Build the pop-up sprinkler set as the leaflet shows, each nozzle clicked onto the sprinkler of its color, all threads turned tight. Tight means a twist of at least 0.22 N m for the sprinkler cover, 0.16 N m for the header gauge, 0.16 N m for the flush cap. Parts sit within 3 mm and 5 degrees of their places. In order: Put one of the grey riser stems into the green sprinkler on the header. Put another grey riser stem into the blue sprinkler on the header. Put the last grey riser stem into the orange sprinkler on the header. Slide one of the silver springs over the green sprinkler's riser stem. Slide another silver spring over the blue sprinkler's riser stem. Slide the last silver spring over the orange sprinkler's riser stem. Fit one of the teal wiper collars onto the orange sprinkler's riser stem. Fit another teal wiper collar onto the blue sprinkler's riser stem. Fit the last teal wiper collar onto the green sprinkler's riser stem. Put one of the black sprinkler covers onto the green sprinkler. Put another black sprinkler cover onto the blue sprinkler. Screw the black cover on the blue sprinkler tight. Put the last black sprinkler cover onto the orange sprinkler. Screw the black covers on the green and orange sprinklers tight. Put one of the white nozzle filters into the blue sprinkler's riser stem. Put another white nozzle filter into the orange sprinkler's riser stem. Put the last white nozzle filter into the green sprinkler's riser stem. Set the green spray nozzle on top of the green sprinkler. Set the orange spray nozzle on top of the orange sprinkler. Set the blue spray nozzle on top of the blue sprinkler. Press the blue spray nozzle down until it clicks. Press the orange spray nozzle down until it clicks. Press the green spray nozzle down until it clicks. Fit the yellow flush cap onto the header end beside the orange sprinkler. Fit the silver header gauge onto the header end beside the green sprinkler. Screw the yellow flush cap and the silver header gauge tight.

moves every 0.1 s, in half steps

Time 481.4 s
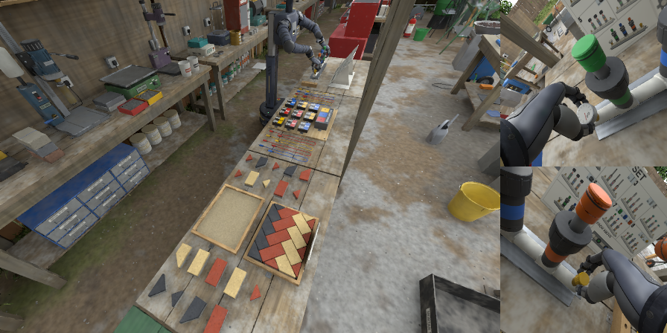C547 R654725794499600500594501465019t513531624i524564625m505564625r490541558l479540552e575652747 L695721880500600501412500548037t517480624i524428625m506429625r490459561l479460555e677672972

R498498499498568499500t505523492i497486496m500488495 L500498500500568500500r500500497l500500498
R499498497500570500500t505519494i498488496m500490496r500501499l500501499 L498498499499570502500
R499498497500570500500t506522492i498487495m500489495l500501499e561528521 L496500500499570502500t497468490m500514495r500499497l500499498
R499498497497568501500t507525491i498486495m500487495r499501499 L496500500499570502500
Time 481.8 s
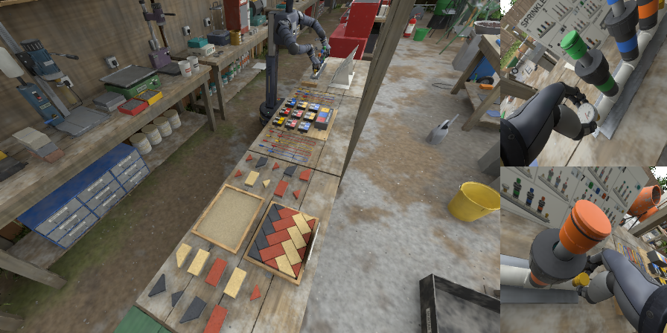C547 R654725795500600501564501423019t510530624i524563625m506565625r490541557l478541551e587659750 L696721880500600501448499585036t521480624i524428625m504430625r490459558l479460553e676663980

R496498498497568501500t509528489i497485495m500486494r499501499 L496500500500570500500t494469490m501514495r500499498l500499498
R496498498499550502500t511529489r499502499l500501500 L496498500498550499500t490470490r500499498
R495498498499522502500t513529489m499485493 L494498499497522501500t485470490l500499499
Rt516529489m498484493 L490498498t481470490i499520495r500499499
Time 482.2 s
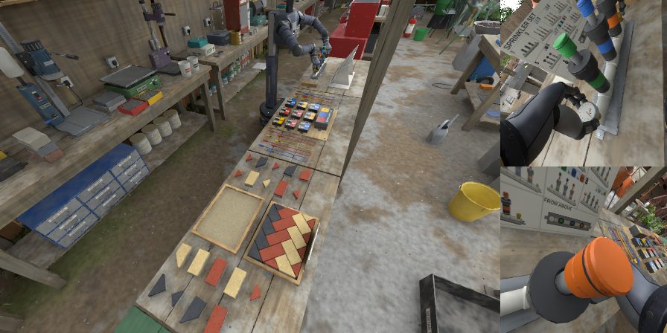C547 R654725795500600500540500408018t507531623i525561625m507565625r490543556l478542551e595664755 L697721880500600500471500596034t528479624i523427625m504432625r490458556l478459551e676659981

hold
R496498498500500500500 L496498498500500500500t479470490r499499499
Rt516529488i496486494m500485493
hold
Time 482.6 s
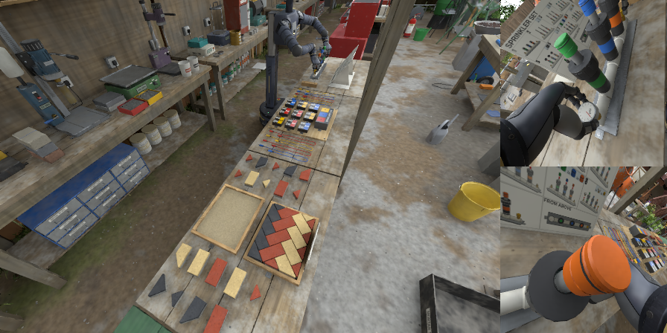C547 R654725795500600500540500408018t509531623i525562625m505565625r490543556l478542551e595664755 L697721880501600500469500595035t526479624i524427625m504432625r490457556l478458551e676659981

hold
R498498499t516529488i496484494
R498500499500500500500 L498500499500500500500
hold
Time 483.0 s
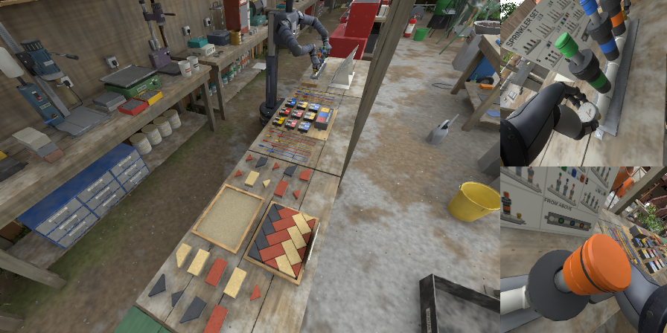C547 R654725795500600500541500409018t511531624i524563625m506565625r490543556l478542551e595664755 L696721880500600500467500594035t525479624i524427625m504432625r489457556l478458551e676659981

Rt517529487
Lt481469489i498519495m503512495
Rt511518494i498490496m500491496 L498498499500508500500t491481496i499511498m501507498
R496498498t501503500i500498500m500498500 L495498498500512500500t497497500i500502500m500501500
R496498498500484500500t499499500i500501500m500501500 L491498496500516500500t500501500i500499500m499499500
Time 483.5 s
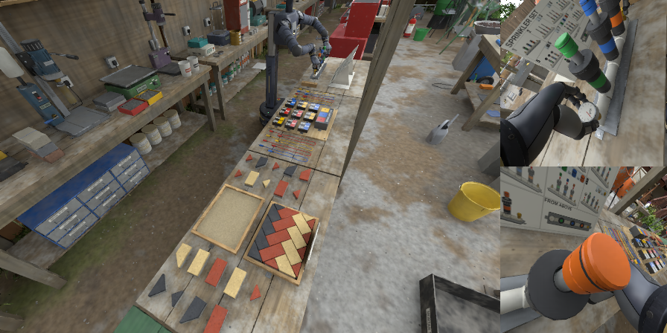C547 R654725795500600500541500409020t512530624i525563625m506565625r490543556l478542551e595664755 L697721880500600500469500595036t526480624i524426626m504432625r489457556l478458551e676659981

R497498497500442500500t499498500i499503500m500502500 Lt499502500i500498500m500497500
R497500497500408500500t505511498i498495499m500496499r501497510l501497508e424454464 L494498499t500503500i500496500m500497500
R496500498500394500500t505523493i497489497m500490496r501497507l501497506 Lt498505500i500494500m500493500r500501501l500501501
R498498499500408500500t505533488i497483495m500485494r500499503l501499502 Lt494505500i500496500m502491500r500501502l500500503
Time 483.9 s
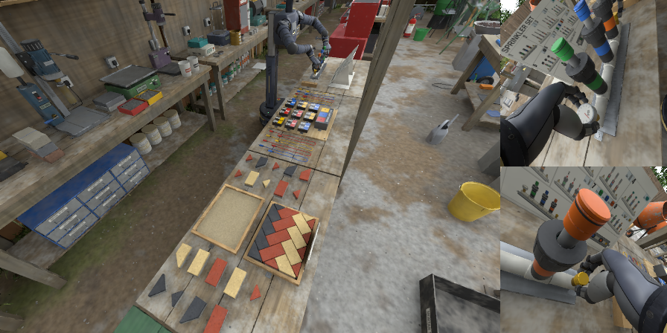C547 R654725794499600500585501447020t515530624i524566626m506564625r490540563l479539556e581656748 L695721880500600500474500597045t525484624i524422626m503426626r490457556l478458551e676659981

R499498502501450498500t502532487i497481493r500500497 Lt492503500i499498500r500502506l500501503
R501498503503484499500t498531488i497479493m500488495 Lt493501500m502497500r500501504l501502506
Rt496530487r500500497l500501498 Lm501500500r501503504l501501503
Rl500501498 Lt497499500r501502503l500500503
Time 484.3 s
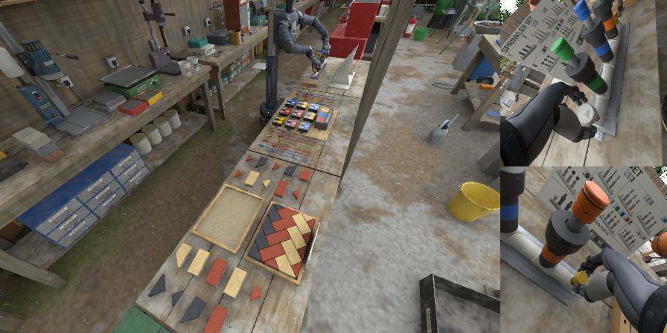C547 R653725794499600500594501467019t518531624i523566626m506563624r490541560l479540554e575653747 L695721880500600500474500597052t517487624i524420626m506419626r490460561l478460557e676659981

Rt495531487i498480493r500501497l500501498 Lr500501503l500500502
hold
Rt494530487l500501498 L501500503r500499503l501501502
Ri497481493r499501499 Lr500499501
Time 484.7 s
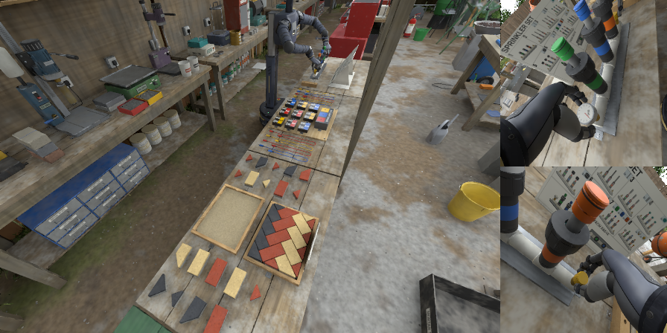C547 R653725794499600500594501467018t517531624i525565626m505563625r490542557l478542551e575653747 L695721880500600500474500597051t515486624i524420626m506420626r490461565l479461559e676659981

Lr500499501
hold
Rt494530487i496482494r500501499
hold
R501498503500516500500e520502505
R501498503500540500500
R502500501500550500500
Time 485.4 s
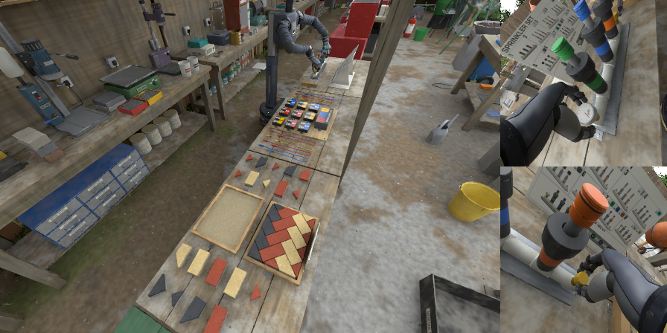C547 R653725794500600500588501453018t512531624i525565626m505564625r490543556l478542551e579655748 L695721880500600500474500597051t515486624i524420626m506420626r490460566l479461560e676658981

R500498500500552500500
R500498500497554501500
R499500497497554501500e551522519
R497498497500554500500t506528489i496485494m500486494
